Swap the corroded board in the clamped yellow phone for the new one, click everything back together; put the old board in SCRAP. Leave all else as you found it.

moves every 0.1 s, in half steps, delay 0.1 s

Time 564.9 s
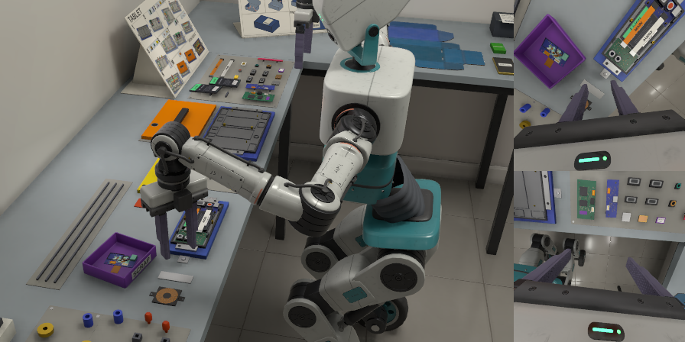C533 R543693723500600500526500597128e602659754 L465714505500600501580500561052e534673489

L491500464498464499500
L493500465498464499500
L494500467500464500500
L496502474500464500500
L497504477499464502500
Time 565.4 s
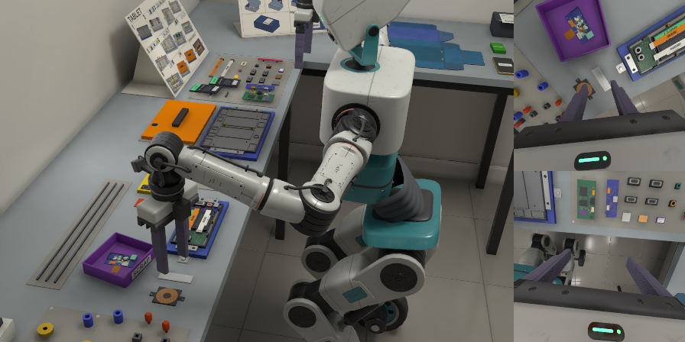C533 R543693723500600500526500597128e602659754 L463714495500600501551499586052e533673490

L496504479499464502500
L496506479500466500500
L493514471498472499500
L493526460498480499500
L494534467500490500500
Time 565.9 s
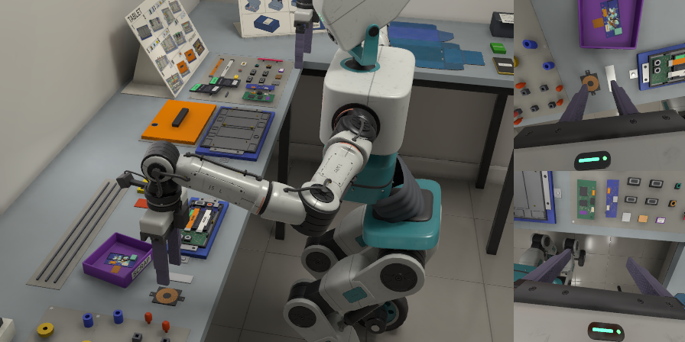C533 R543693723500600500526500597128e602659754 L462716489500600500524500597052e533673490

L496536479
L499522491
L499508497
hold
hold
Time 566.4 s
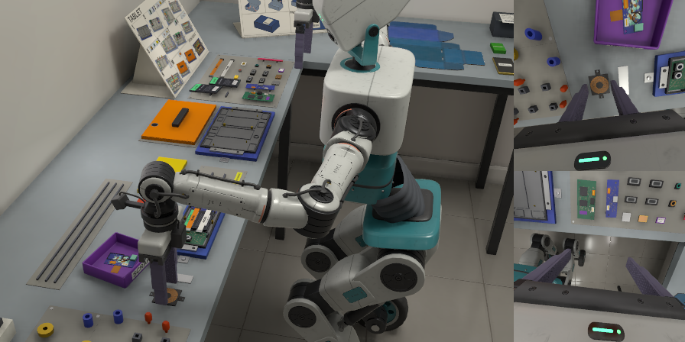C533 R543693723500600500526500597128e602659754 L461723484500600500520500598052e533674489

L499506502
L499512502
L500516500
L500514500
L502508501
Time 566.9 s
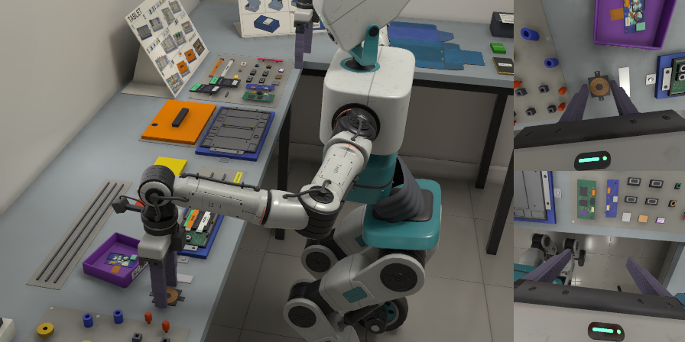C533 R543693723500600500526500597128e602659754 L461725484500600500520500598052e534674489

hold
hold
hold
L500500500500500500488
hold
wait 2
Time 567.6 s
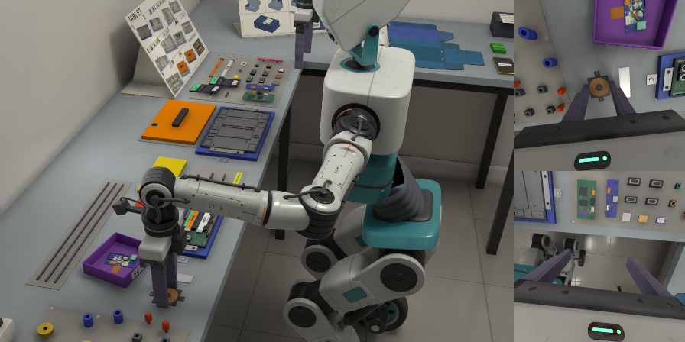C533 R543693723500600500526500597128e602659754 L461726484500600500520500598045e534674489

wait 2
L500496500
L500490500
L500474504
L502456512
L506446533
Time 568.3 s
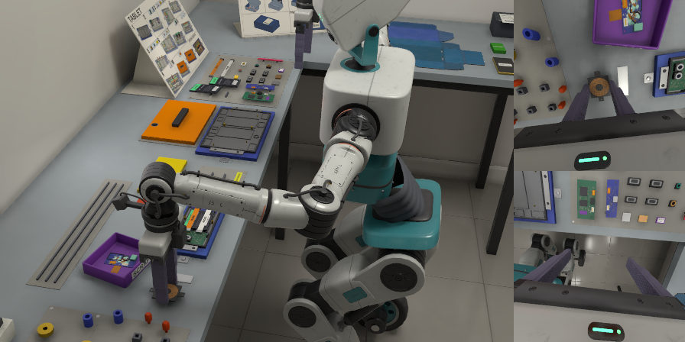C533 R543693723500600500526500597128e602659754 L461720485500600500520500598045e533674489

L511452561
L516468585
L519486599
L521496604
L520500606
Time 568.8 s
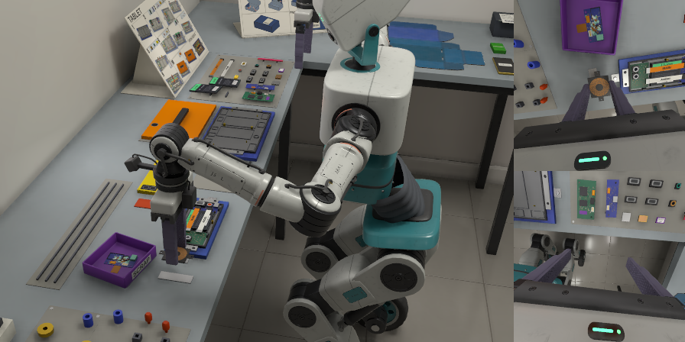C533 R543693723500600500526500597128e602659754 L465713508499600499520501598045e533673490

L520502606
L520502606
L519504604
L519508599
L516516581e477488514
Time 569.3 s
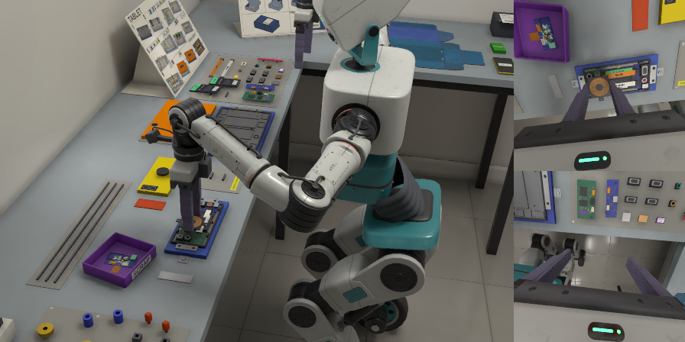C533 R543693723500600500526500597128e602659754 L470713533500600499520501598045e529672491

L510522554
L504518528
L502512510
hold
hold
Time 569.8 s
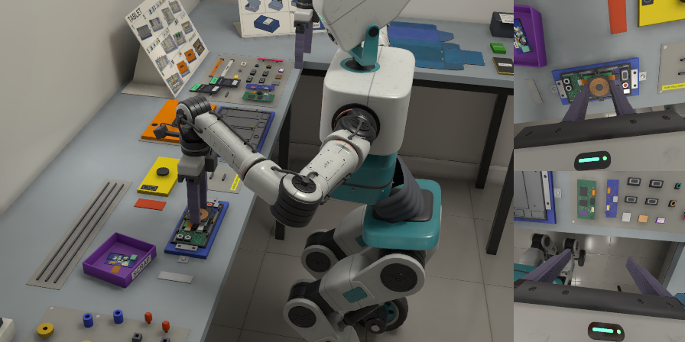C533 R543693723500600500526500597128e602659754 L473717543500600500520500598045e525671493

hold
L498504499
L498510499
L500514500
L500514500
L500508500
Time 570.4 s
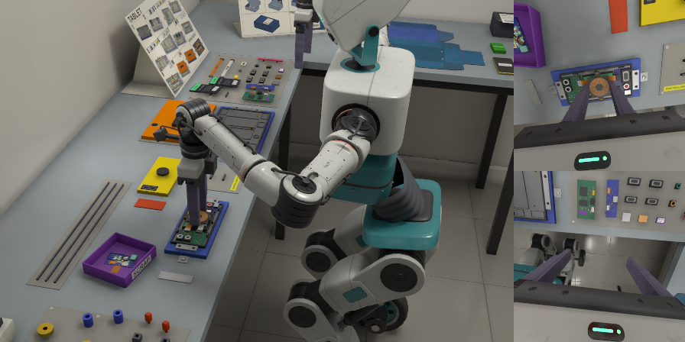C533 R543693723500600500526500597128e602659754 L472720543500600500520500598045e525671493

L500504500
hold
hold
L500504500500500500510
L500504500500500500505
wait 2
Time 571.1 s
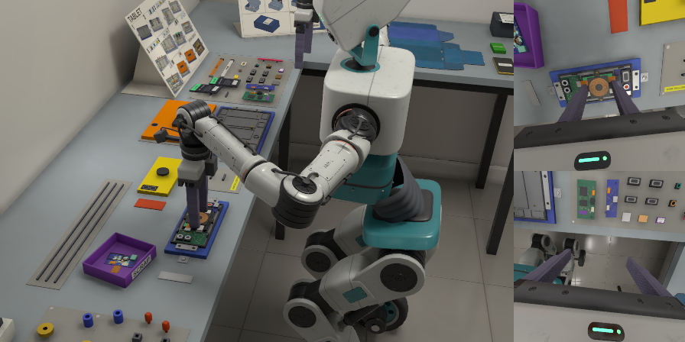C533 R543693723500600500526500597128e602659754 L472720543500600500520500598055e525671493

hold
hold
L501500498
L501494498
L498484490
L496472474
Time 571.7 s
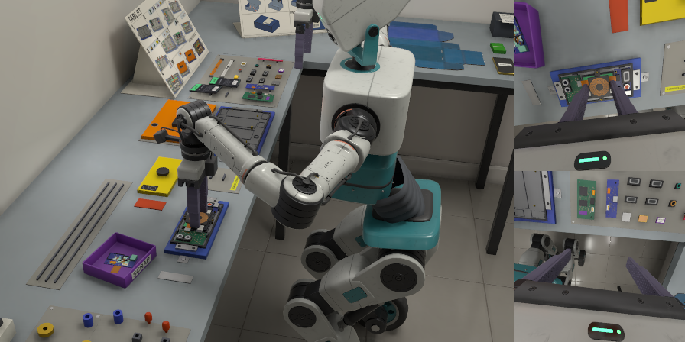C533 R543693723500600500526500597128e602659754 L472719542500600500520500598050e526671493

L496472448
L493480423
L491492409
L489498402
L489500402
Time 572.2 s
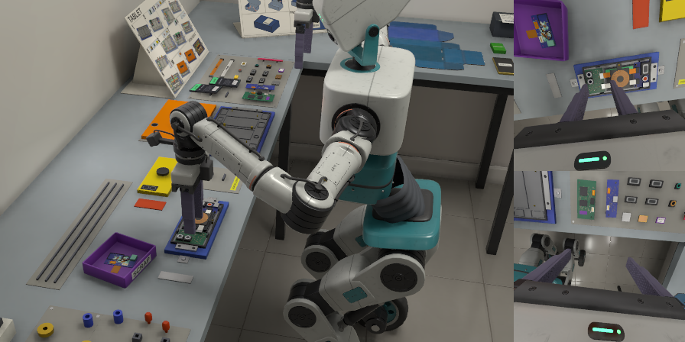C533 R543693723500600500526500597128e602659754 L470714524500600501520499598050e533673490

L489502402
L491512407
L491528418
L493536440
L496538468
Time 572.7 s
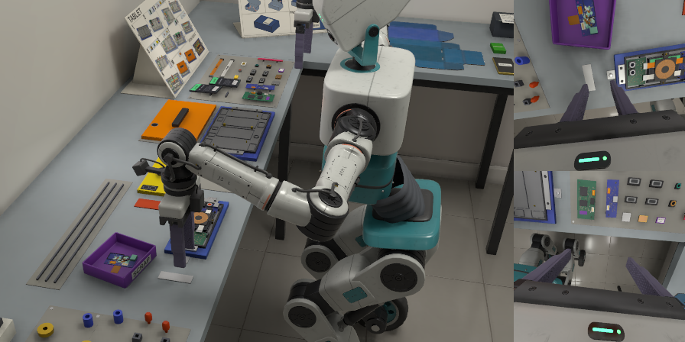C533 R543693723500600500526500597128e602659754 L468718500500600501520499598050e538675488

L498528488
hold
hold
hold
L500506500
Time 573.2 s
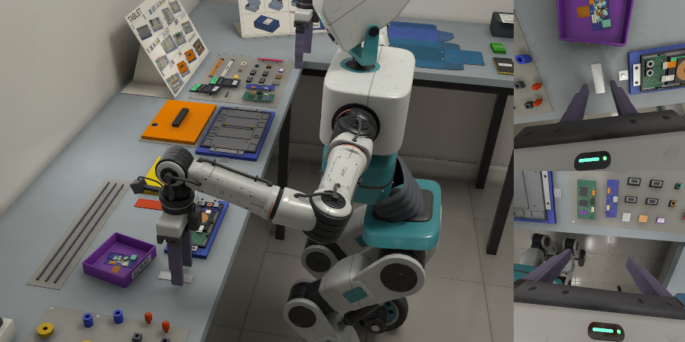C533 R543693723500600500526500597128e602659754 L467723498500600500520500598050e539675488

L502514501
L502518501500498500500
L500516500
hold
hold
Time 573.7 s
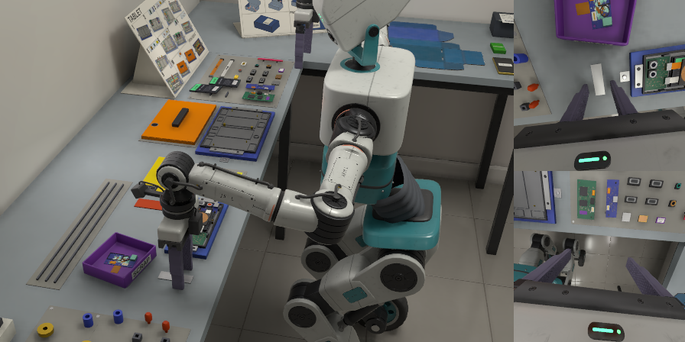C533 R543693723500600500526500597128e602659754 L467726498500600500519500598050e540676487

hold
L500502500500500500462
hold
hold
hold
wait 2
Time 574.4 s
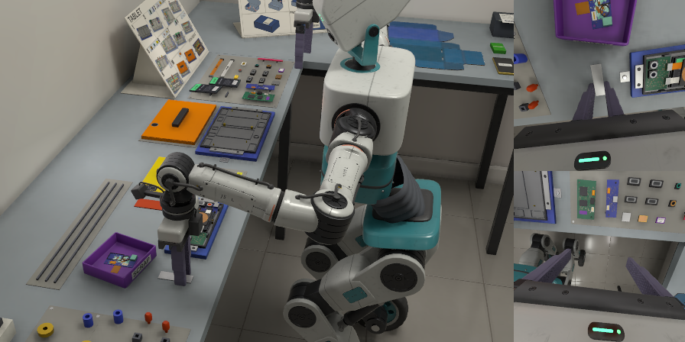C533 R543693723500600500526500597128e602659754 L468726498500600500519500598022e540676487

L500498500
L500492500
L501476503
L501456509
L504448528
L510450554
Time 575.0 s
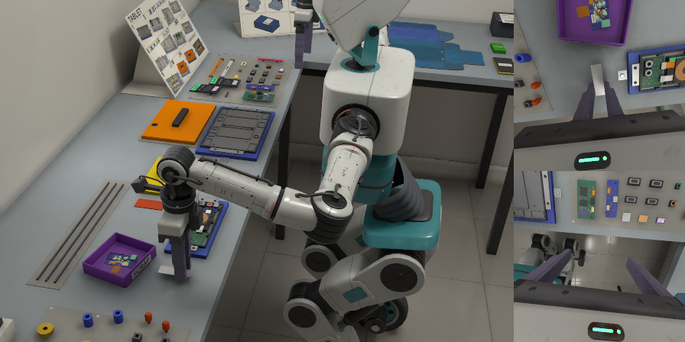C533 R543693723500600500526500597128e602659754 L468719499500600500519500598022e538675488

L515464578
L518482592
L518498592
L517508588501502498500
L513516571
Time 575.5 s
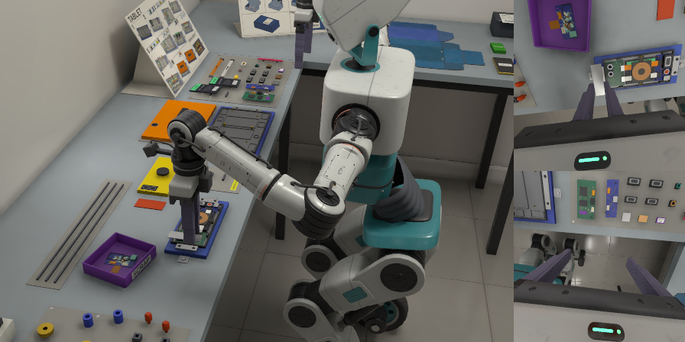C533 R543693723500600500526500597128e602659754 L472713521500600499519501598022e534674489

L508522547
L503520523
L501510509
hold
hold
